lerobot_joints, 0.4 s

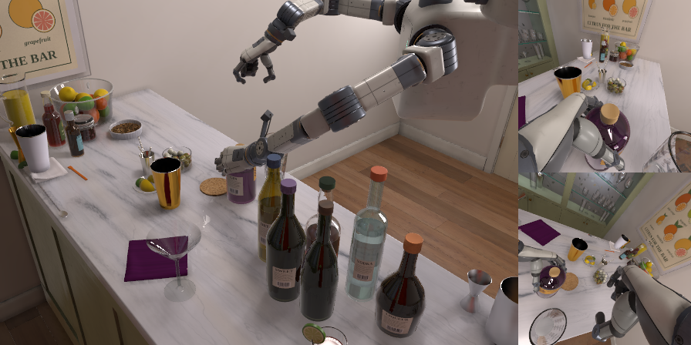R joints 88 38 -86 105 58 -72 59, 501 -66 315, 0 0 -100, 98 21 0, 33, tips 16 14 109, 15 80 110, 6 43 74, -10 40 66, -22 39 59. L joints 73 36 -119 73 59 6 82, 532 71 121, -3 -68 -73, -100 4 0, 90, tips 16 12 123, 21 -92 126, 3 -93 126, -13 -91 122, -27 -87 109. Torso joints 813. Camera 362 1308 870, 8 -84 -53, -100 -9 0
{"right_j1.pos": 88.1, "right_j2.pos": 38.1, "right_j3.pos": -86.2, "right_j4.pos": 105.3, "right_j5.pos": 58.4, "right_j6.pos": -72.1, "right_j7.pos": 59.1, "right_grip.pos": 34, "right_thumb_x.pos": 15.5, "right_thumb_y.pos": 13.9, "right_thumb_z.pos": 108.6, "right_index_x.pos": 15.5, "right_index_y.pos": 79.7, "right_index_z.pos": 109.9, "right_middle_x.pos": 6.2, "right_middle_y.pos": 43.3, "right_middle_z.pos": 74.3, "right_ring_x.pos": -9.9, "right_ring_y.pos": 40.0, "right_ring_z.pos": 65.8, "right_little_x.pos": -21.7, "right_little_y.pos": 38.9, "right_little_z.pos": 59.5, "left_j1.pos": 72.7, "left_j2.pos": 36.4, "left_j3.pos": -118.9, "left_j4.pos": 72.7, "left_j5.pos": 59.3, "left_j6.pos": 5.8, "left_j7.pos": 82.3, "left_grip.pos": 93, "left_thumb_x.pos": 15.9, "left_thumb_y.pos": 11.8, "left_thumb_z.pos": 123.2, "left_index_x.pos": 20.5, "left_index_y.pos": -92.3, "left_index_z.pos": 125.6, "left_middle_x.pos": 3.4, "left_middle_y.pos": -93.4, "left_middle_z.pos": 126.2, "left_ring_x.pos": -12.7, "left_ring_y.pos": -90.6, "left_ring_z.pos": 122.0, "left_little_x.pos": -27.2, "left_little_y.pos": -87.3, "left_little_z.pos": 109.4, "t1.pos": 813.0}

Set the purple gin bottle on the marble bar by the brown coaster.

{"right_j1.pos": 88.1, "right_j2.pos": 38.0, "right_j3.pos": -86.2, "right_j4.pos": 105.3, "right_j5.pos": 58.5, "right_j6.pos": -72.1, "right_j7.pos": 59.1, "right_grip.pos": 34, "right_thumb_x.pos": 15.4, "right_thumb_y.pos": 13.7, "right_thumb_z.pos": 108.6, "right_index_x.pos": 15.5, "right_index_y.pos": 79.8, "right_index_z.pos": 109.8, "right_middle_x.pos": 6.2, "right_middle_y.pos": 43.2, "right_middle_z.pos": 74.1, "right_ring_x.pos": -9.9, "right_ring_y.pos": 40.0, "right_ring_z.pos": 66.3, "right_little_x.pos": -21.3, "right_little_y.pos": 39.0, "right_little_z.pos": 59.8, "left_j1.pos": 72.8, "left_j2.pos": 36.3, "left_j3.pos": -119.3, "left_j4.pos": 72.6, "left_j5.pos": 59.3, "left_j6.pos": 5.8, "left_j7.pos": 82.5, "left_grip.pos": 100, "left_thumb_x.pos": 15.3, "left_thumb_y.pos": 22.6, "left_thumb_z.pos": 116.5, "left_index_x.pos": 20.6, "left_index_y.pos": -113.3, "left_index_z.pos": 119.7, "left_middle_x.pos": 3.4, "left_middle_y.pos": -112.5, "left_middle_z.pos": 122.2, "left_ring_x.pos": -12.8, "left_ring_y.pos": -111.7, "left_ring_z.pos": 119.1, "left_little_x.pos": -27.3, "left_little_y.pos": -103.4, "left_little_z.pos": 102.4, "t1.pos": 812.8}
